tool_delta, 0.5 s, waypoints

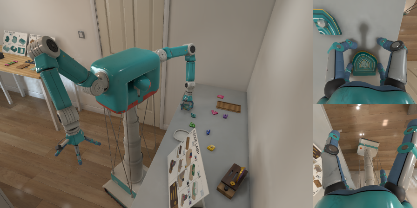R -348 729 652, 1 100 1, -36 -1 93, 126, tips 0 -73 123, 96 0 109, 0 72 123, -95 0 110. L 285 1037 1438, -7 98 -19, -91 -14 -40, 88, tips 0 44 123, 31 0 121, 0 -58 123, -57 0 123. Base. Camera 1058, 1 57 82, 100 -2 0

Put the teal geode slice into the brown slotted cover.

R500499500500500500500t500500500i501500500m500501500r498500498 L501500500500500500486t500502500i515500502m500517499r515500499 B500500500
